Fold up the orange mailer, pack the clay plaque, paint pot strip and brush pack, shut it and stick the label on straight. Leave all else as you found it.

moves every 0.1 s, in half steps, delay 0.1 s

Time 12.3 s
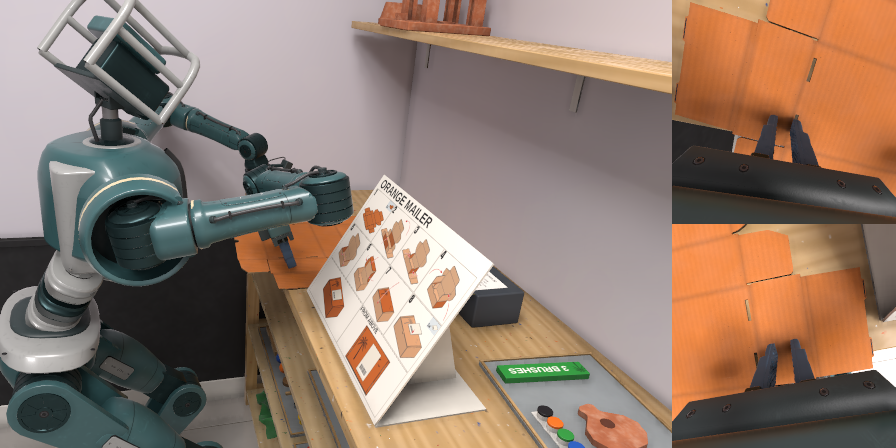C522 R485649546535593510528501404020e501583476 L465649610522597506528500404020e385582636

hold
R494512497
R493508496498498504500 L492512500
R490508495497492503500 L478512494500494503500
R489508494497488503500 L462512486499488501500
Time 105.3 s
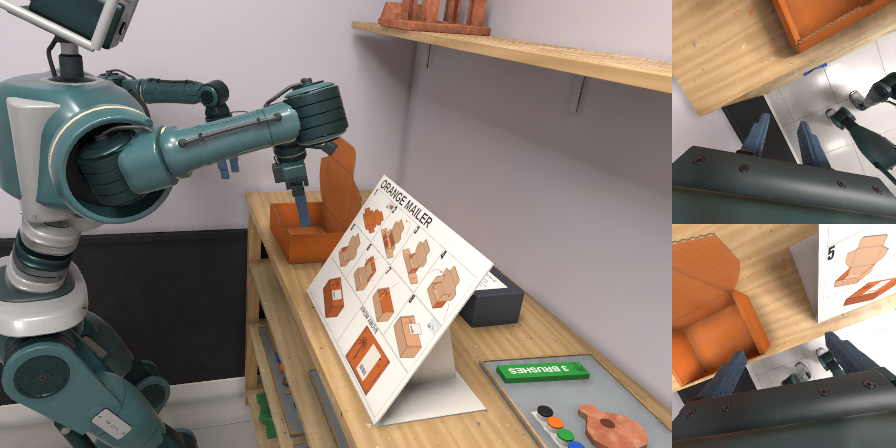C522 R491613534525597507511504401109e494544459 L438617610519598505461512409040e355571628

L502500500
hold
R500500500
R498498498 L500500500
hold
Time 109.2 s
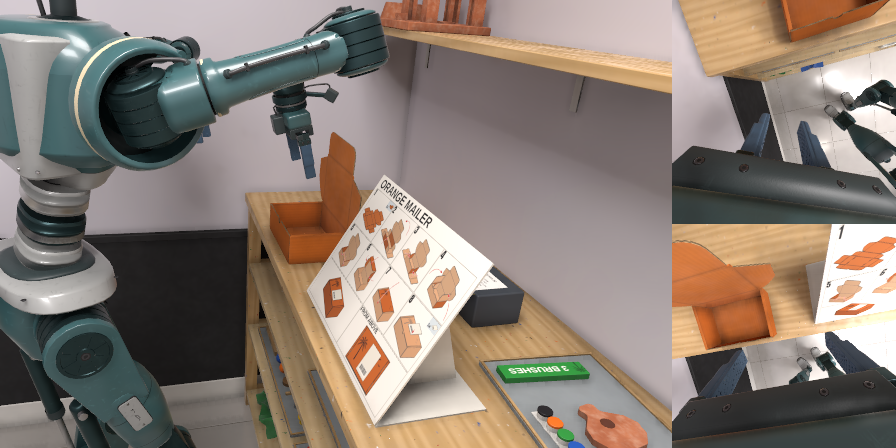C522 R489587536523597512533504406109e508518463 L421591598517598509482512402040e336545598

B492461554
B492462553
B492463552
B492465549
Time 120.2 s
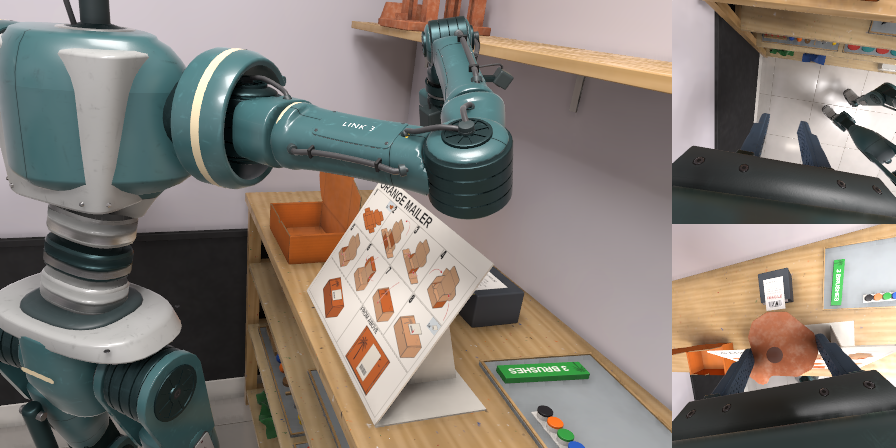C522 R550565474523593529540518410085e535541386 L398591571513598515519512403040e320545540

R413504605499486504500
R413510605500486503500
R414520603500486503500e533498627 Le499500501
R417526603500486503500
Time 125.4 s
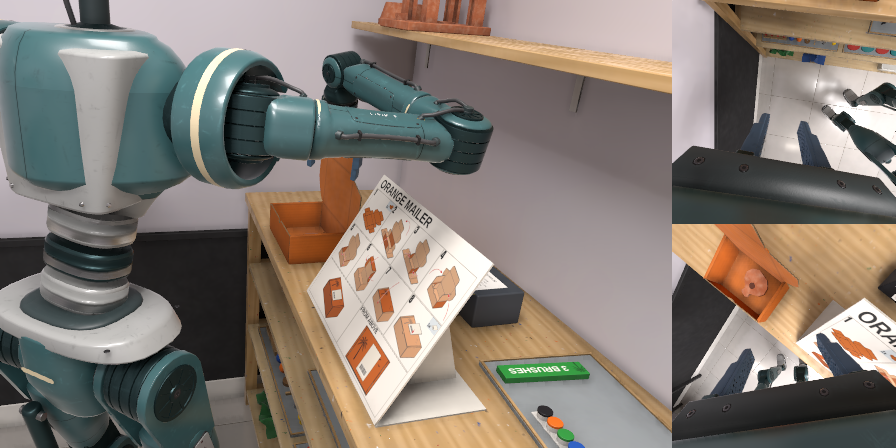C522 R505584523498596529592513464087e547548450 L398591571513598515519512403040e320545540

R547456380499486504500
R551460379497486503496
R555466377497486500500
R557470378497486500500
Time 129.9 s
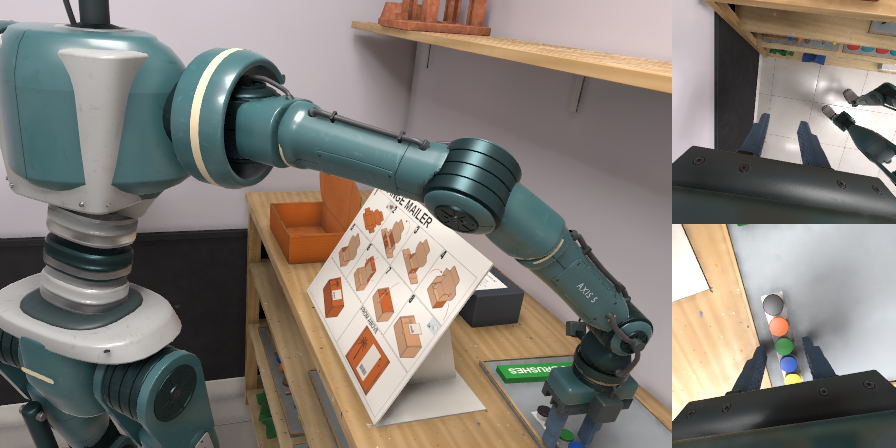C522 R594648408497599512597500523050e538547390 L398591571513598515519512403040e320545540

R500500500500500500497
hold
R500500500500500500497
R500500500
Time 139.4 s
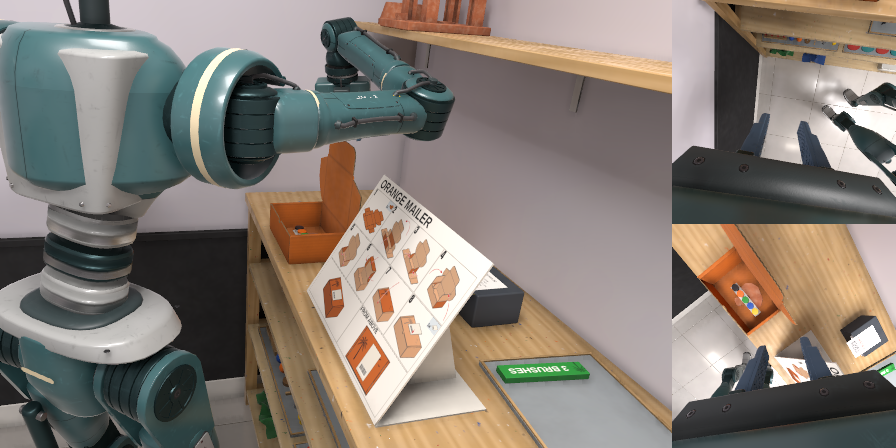C522 R513571544516597517598487485045e538540471 L398591571513598515519512403040e320545540

R596486412512534492500
R599508412514532494500
R598526416515530495500
R597538418514530497500
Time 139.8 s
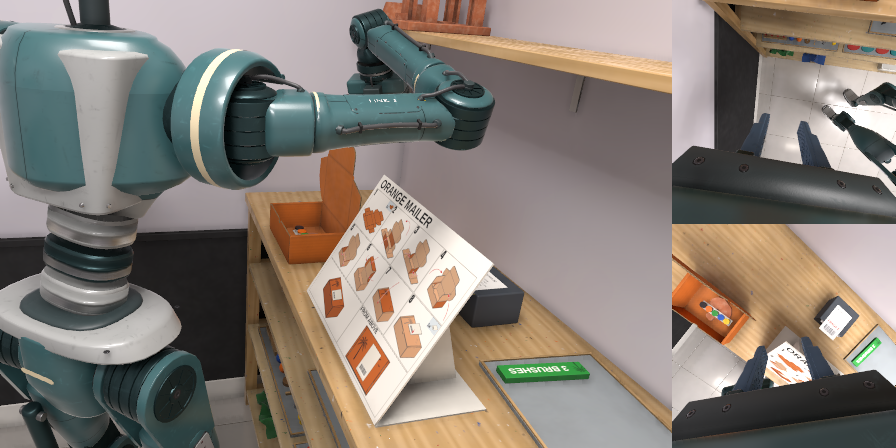C522 R532567525526594522591484460048e547540448 L398591571513598515519512403040e320545540

R594546421513528501500
R590552422513526504504
R588558421510524507500
R584560417508524510504
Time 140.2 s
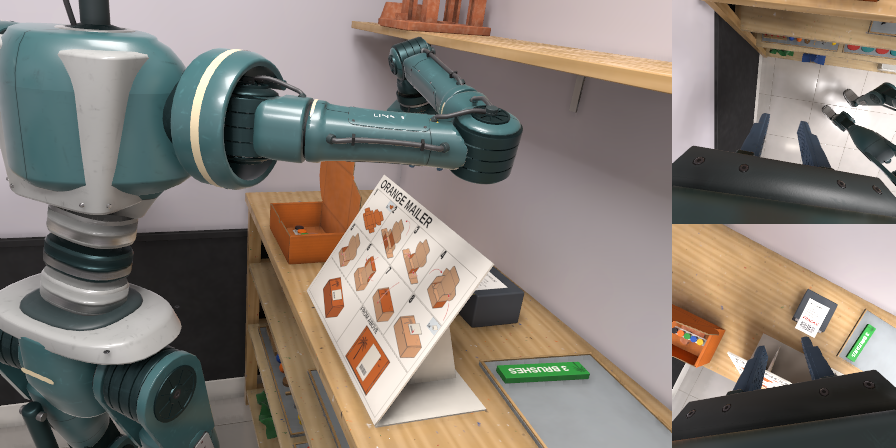C522 R552576508531592526580489442049e549544422 L398591571513598515519512403040e320545540

R580560416503524514500
R577560413499524518500
R574560410497524521500
R569560406494526524504
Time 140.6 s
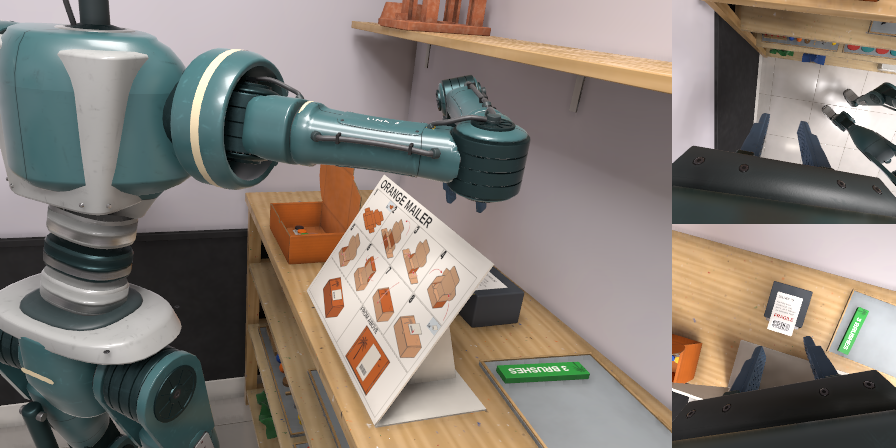C522 R569589490526594523570499428053e544543403 L398591571513598515519512403040e320545540

R563562404491528527500
R561566404487530529500
R559570405486532528500
R554580411484536523505
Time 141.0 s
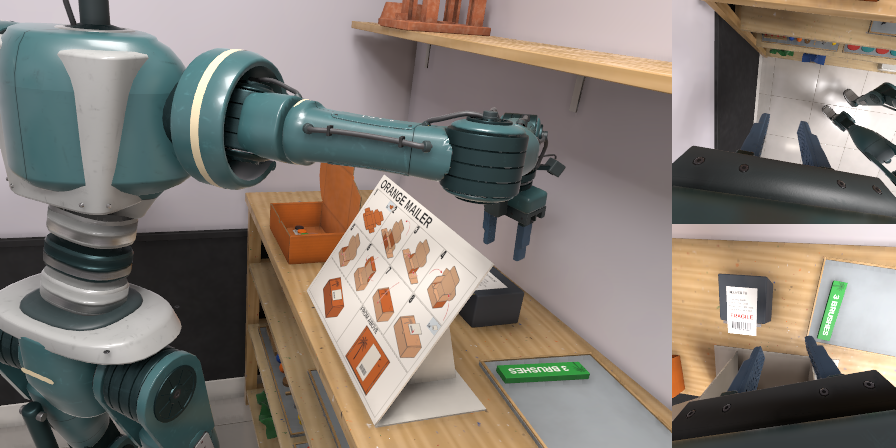C522 R583602470511598514553506416057e541541397 L398591571513598515519512403040e320545540

R549592420485540516500
R541604437488540510503
R530616455490534505500
R519600474493524499500
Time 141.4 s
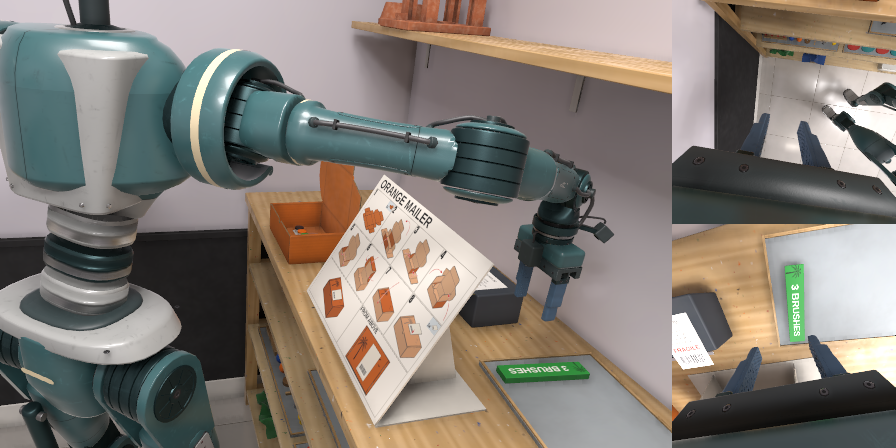C522 R593621453500600503528503404065e543544401 L398591571513598515519512403040e320545540

R508554488
R503514497
hold
hold
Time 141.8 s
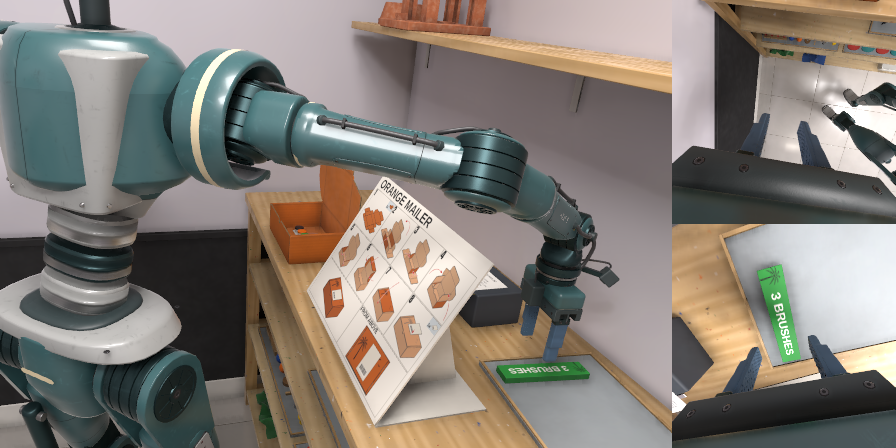C522 R596634449500600500517500401065e545547405 L398591571513598515519512403040e320545540

hold
hold
R499498501
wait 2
R499500501
hold
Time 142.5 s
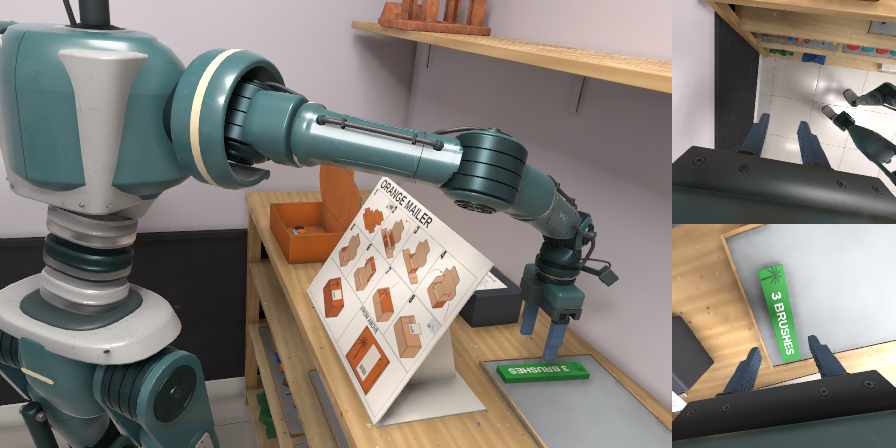C522 R596634450500600500517500402065e545547405 L398591571513598515519512403040e320545540

R500502500
R503518500
R503540500500502500500
R501552501
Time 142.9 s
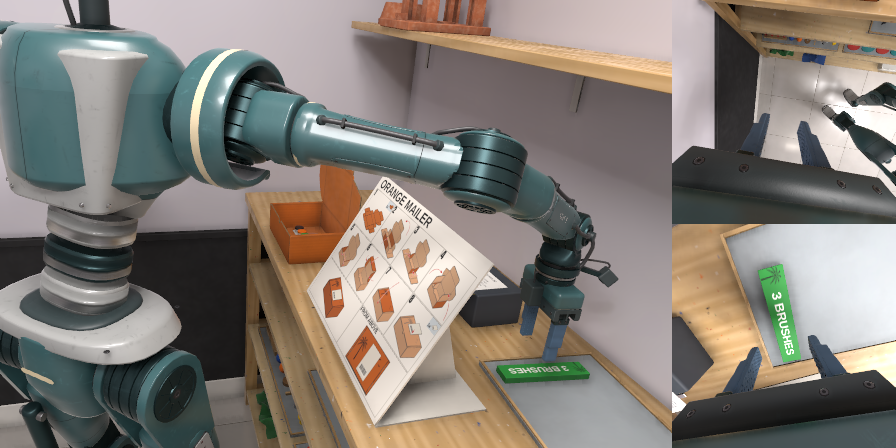C522 R596635450500600500517500402065e545547406 L398591571513598515519512403040e320545540

R501552501
R501542501
R500532500
R500518497
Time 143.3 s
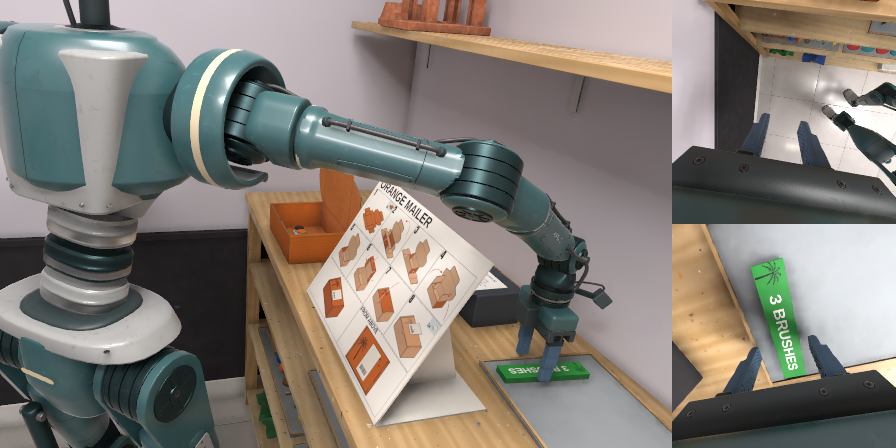C522 R596645450500600500517500401065e546552410 L398591571513598515519512403040e320545540

hold
R500500500
R500500500500500500497
hold
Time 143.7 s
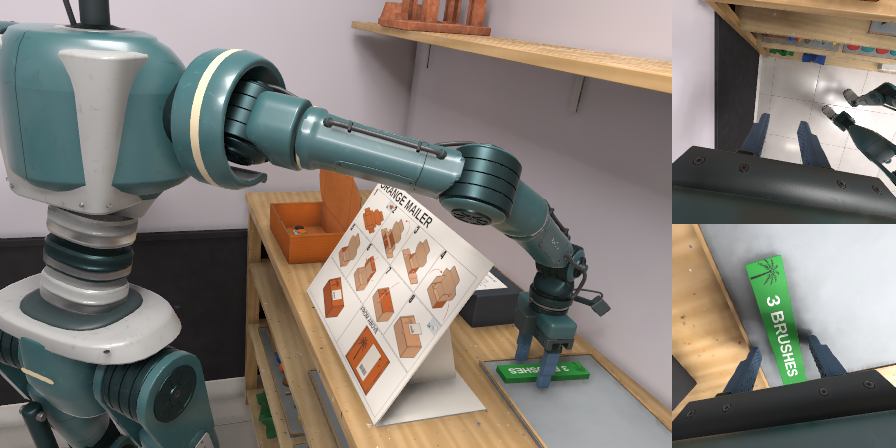C522 R596648450500600500517500401065e546553411 L398591571513598515519512403040e320545540

hold
R500500500500500500497
hold
R500500500500500500497
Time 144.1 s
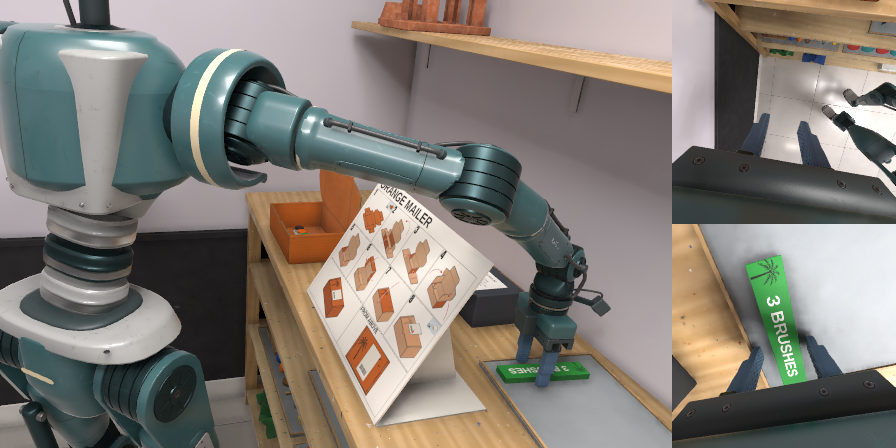C522 R596648450500600500517500401059e546553411 L398591571513598515519512403040e320545540

hold
R500500500500500500497
hold
R500498500500500500497
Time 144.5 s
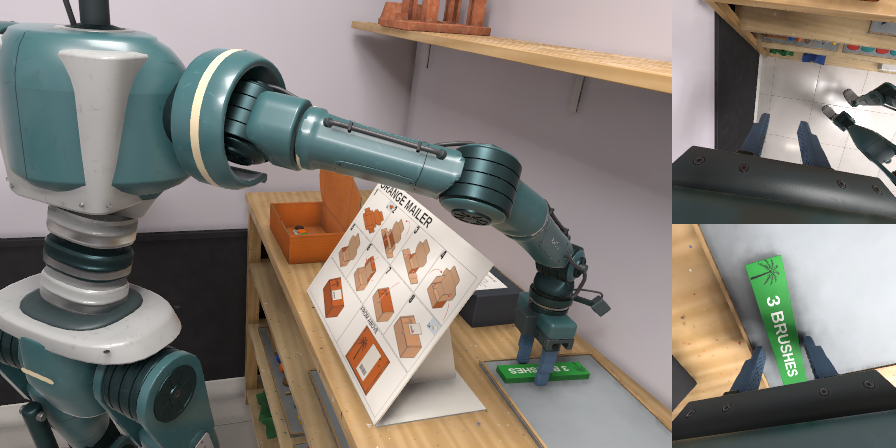C522 R596648450500600500517500401053e546553411 L398591571513598515519512403040e320545540

hold
R500500500500500500497
hold
R500500500500500500497
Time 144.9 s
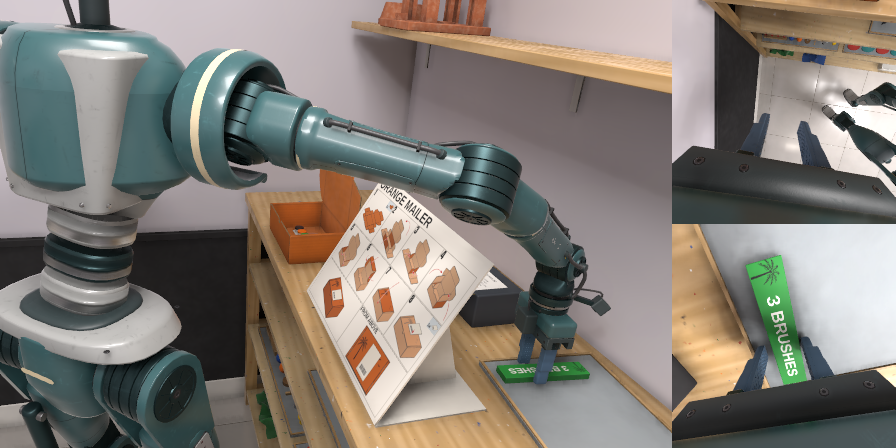C522 R596648450500600500517500401048e546553411 L398591571513598515519512403040e320545540

hold
R500500500500500500497
hold
R500500500500500500497
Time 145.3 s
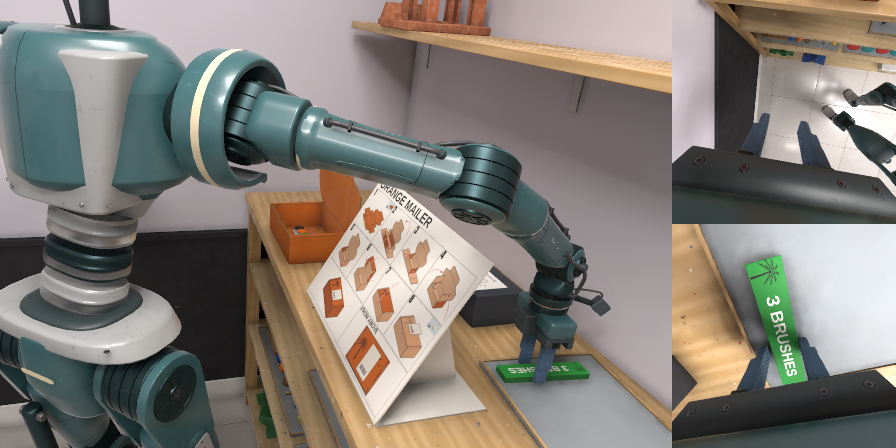C522 R596648450500600500517500401042e546553411 L398591571513598515519512403040e320545540

R500500500
R500500500500500500497
hold
R500500500500500500497
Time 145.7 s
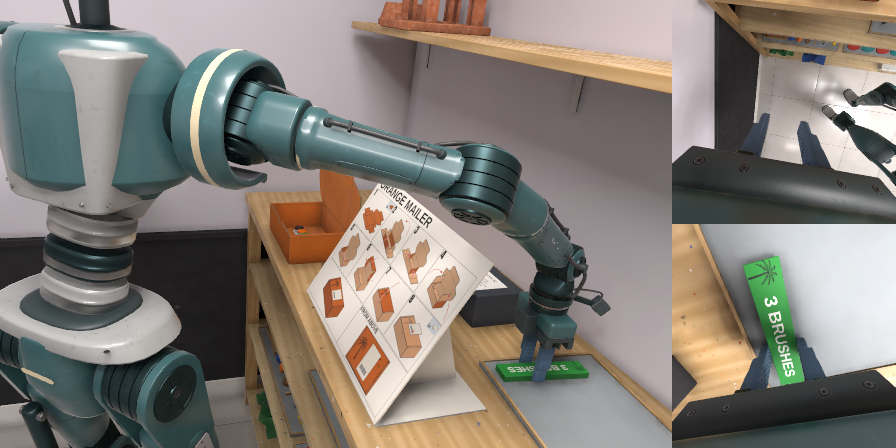C522 R596648450500600500517500401036e546553411 L398591571513598515519512403040e320545540

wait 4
R500488500
R500476500
R500460500
R500446506500498500500
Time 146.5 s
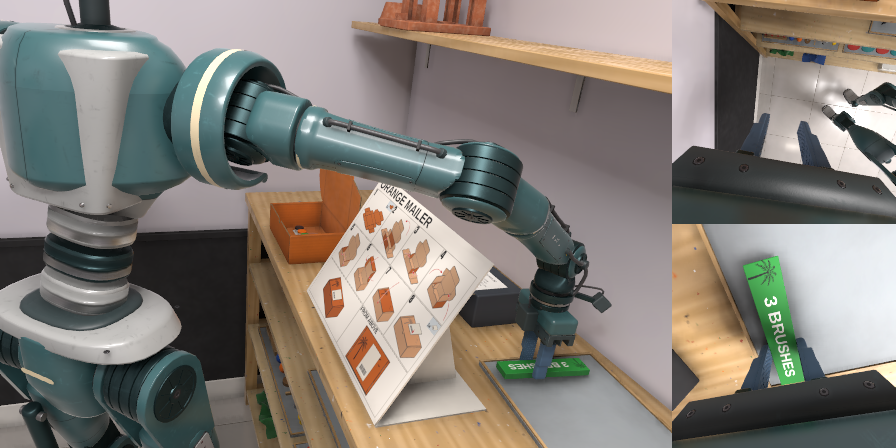C522 R596645450500600500517500401035e546551410 L398591571513598515519512403040e320545540

R500422527497484500500
R498404552494466500500
R491404578491452498500
R485416594490444493500
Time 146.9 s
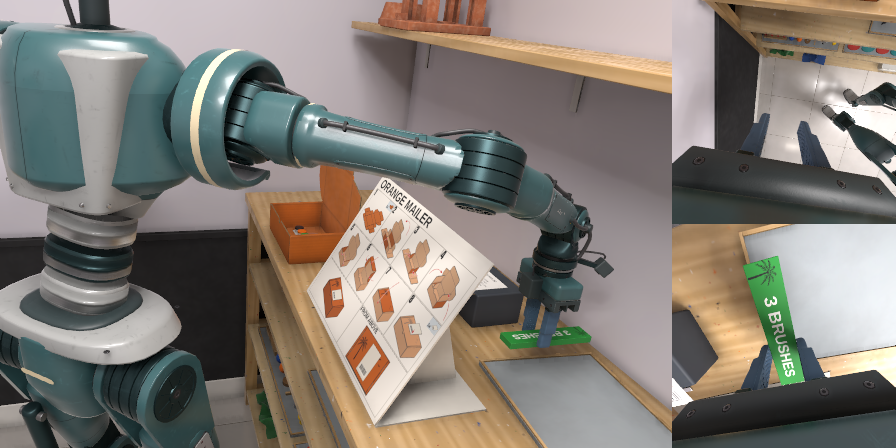C522 R596630455500600498528498404035e546548408 L398591571513598515519512403040e320545540

R477428606491442486500
R471434609492444482500
R463436607492448479500
R454436604493452478500e508496548
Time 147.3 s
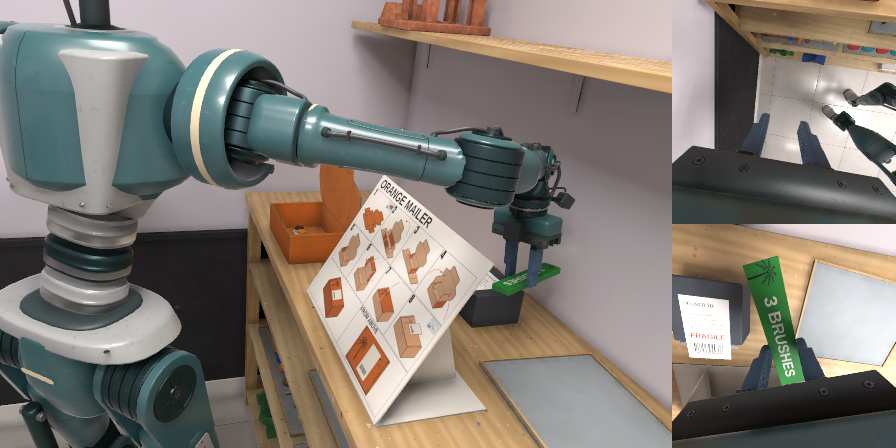C522 R592614476511599493563488423035e548549416 L398591571513598515519512403040e320545540

R448436602496456475500e506492546
R442436596497460476500e505492551
R435436592496464478500
R429432590496466480500
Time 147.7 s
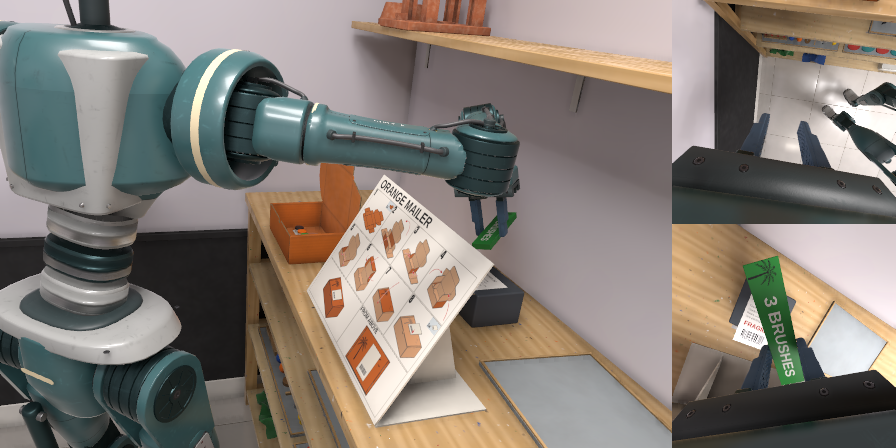C522 R581600497530595496581473447035e549548426 L398591571513598515519512403040e320545540

R425430583498468485500
R420430576499470489500
R414430571501472493500
R410430569503474497500e492476566
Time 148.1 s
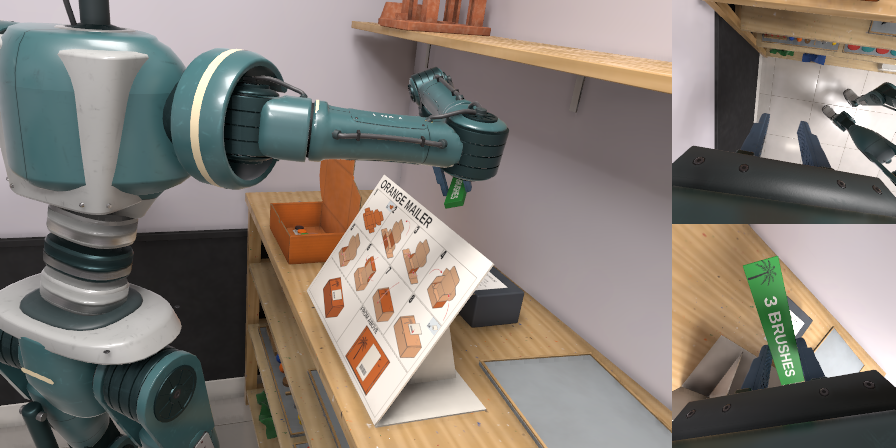C522 R565586515541591503587462468035e549546439 L398591571513598515519512403040e320545540

R404434567503476500500e485472570
R400440566503476503500e481474572
R394452566502474507500e475474575
R390464567501474511500e472466569
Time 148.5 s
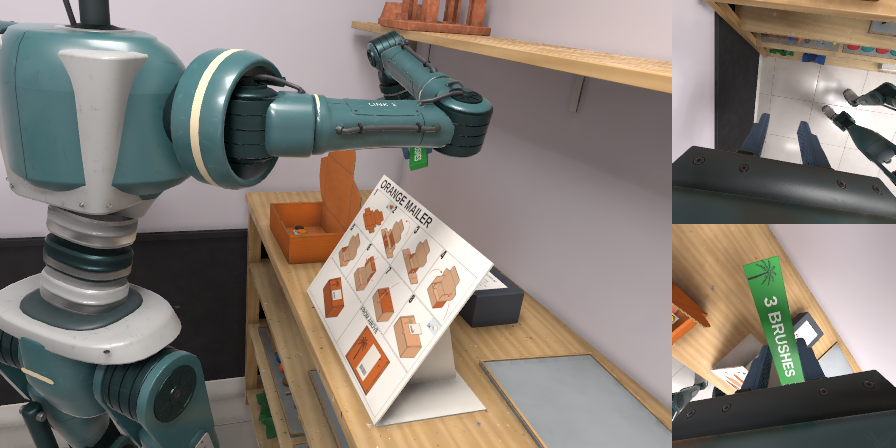C522 R545572529541590512591461483035e546541454 L398591571513598515519512403040e320545540

R387488570499476513500e465474574
R389512572496476516500
R397544571492478517500
R410568569491480519500
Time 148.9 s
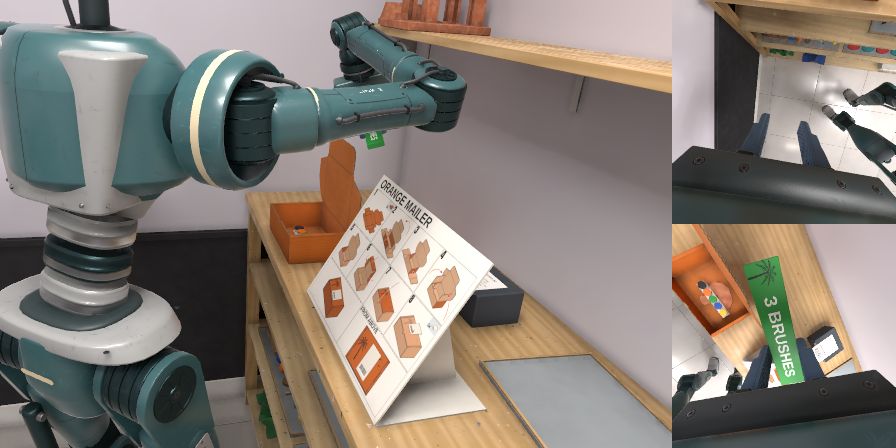C522 R522569544530594518595469501035e539537470 L398591571513598515519512403040e320545540

R425590564489482517500
R436600558488482516500
R445608555488484516500e451544550
R450612552488486516500
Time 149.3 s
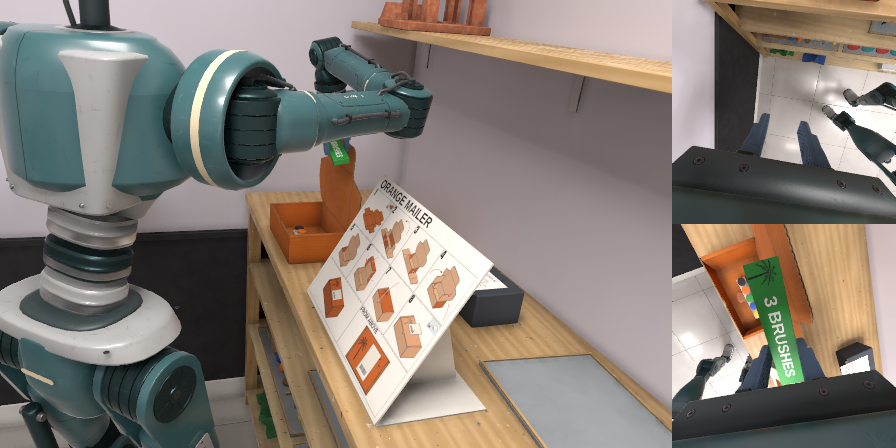C522 R506586558516598513597482516035e529545484 L398591571513598515519512403040e320545540

R458616549488488513500
R465620544488490513500
R472624537489492512500
R479620529492492509500
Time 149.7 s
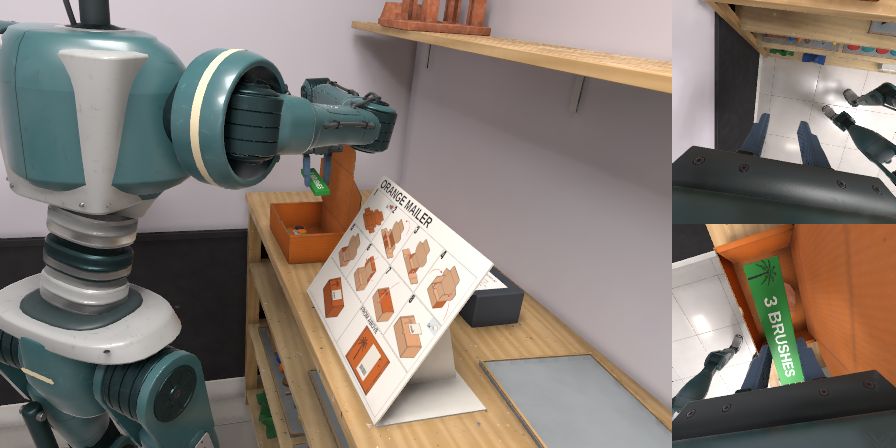C522 R496609568504600504596495526035e516555494 L398591571513598515519512403040e320545540

R488578516
hold
R504502501
hold
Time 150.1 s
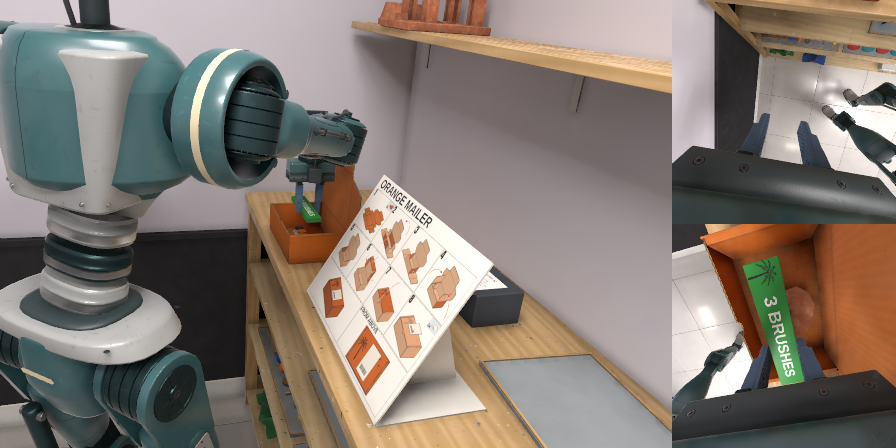C522 R493626572500600500596500530035e505562498 L398591571513598515519512403040e320545540

hold
R501524501
R500550500
R500564500
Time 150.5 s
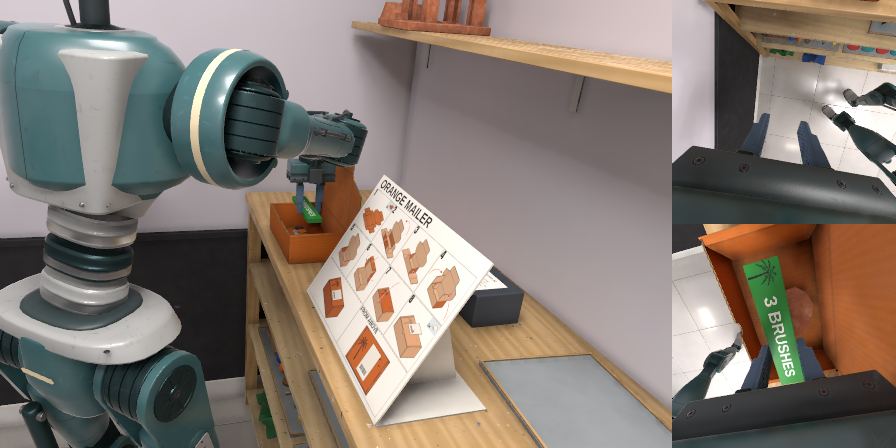C522 R493627572500600500596500529035e505563498 L398591571513598515519512403040e320545540

R500562500
R500550500
R500536500500500500519
R500518500
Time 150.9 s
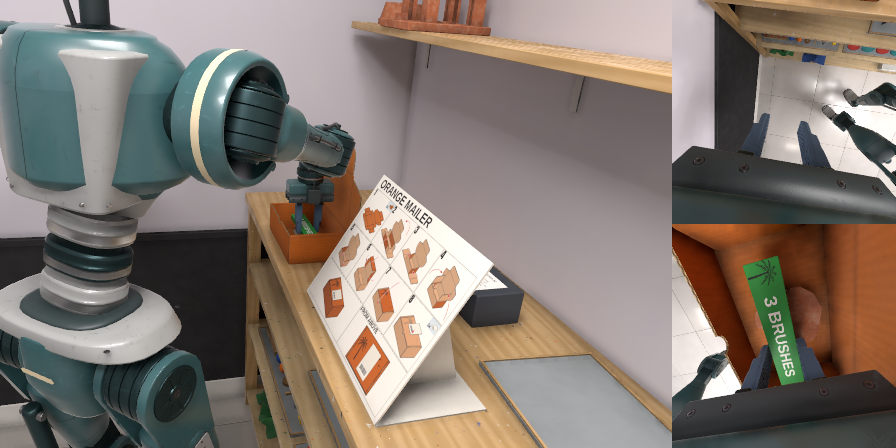C522 R493640572500600500596500529035e500568499 L398591571513598515519512403040e320545540

hold
hold
R501496501
R501484501
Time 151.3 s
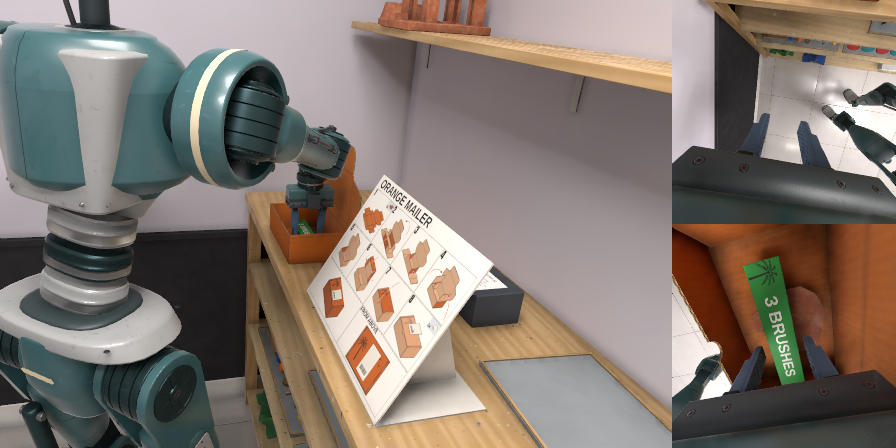C522 R493642572500600500596500529054e498569499 L398591571513598515519512403040e320545540

R500468500
R499446499
R496430496
R494420497
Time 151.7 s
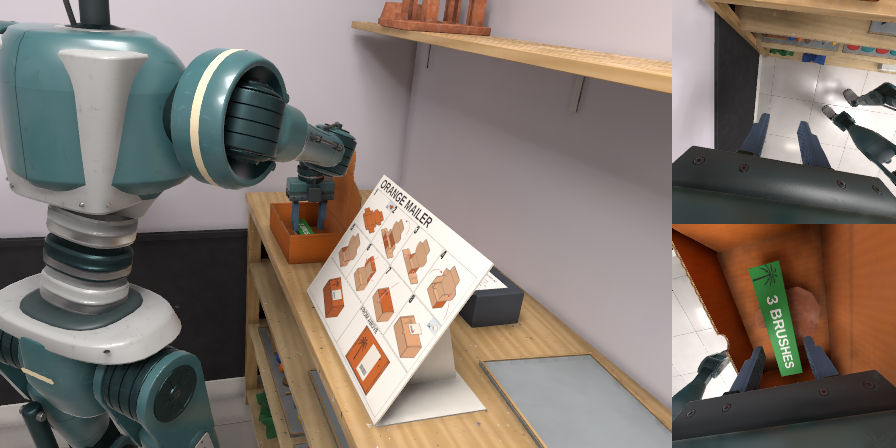C522 R493634572500600500596500529054e504566498 L398591571513598515519512403040e320545540

R488424495499500501497e527464494
R465442473e534476490
R438462449e539492481
R423474438
